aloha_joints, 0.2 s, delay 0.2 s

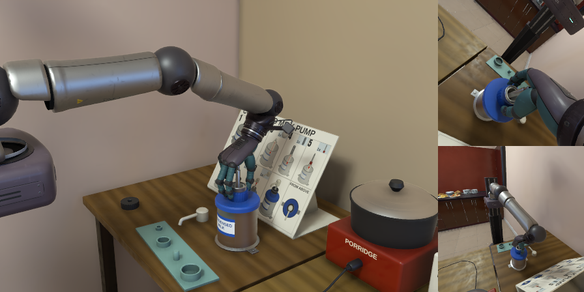R joints 6 88 35 28 147 -106 7, 617 3 149, -1 -1 -100, -100 -6 1, 51, tips 14 13 124, 24 79 126, 5 79 126, -10 41 57, -22 41 52. Torso joints 856. Base. Camera -54 -857 644, 55 77 -33, 81 -58 0
[0.103, 1.536, 0.602, 0.496, 2.567, -1.850, 0.127, 0.53, 0.014, 0.013, 0.124, 0.024, 0.079, 0.126, 0.005, 0.079, 0.126, -0.010, 0.041, 0.057, -0.022, 0.041, 0.052, 0.856, 0.000, 0.000, 0.000]

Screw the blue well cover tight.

[0.064, 1.425, 0.553, 0.754, 2.322, -1.700, -0.282, 0.73, 0.015, 0.004, 0.124, 0.024, 0.089, 0.126, 0.006, 0.090, 0.126, -0.010, 0.040, 0.062, -0.021, 0.040, 0.057, 0.856, 0.000, 0.000, 0.000]
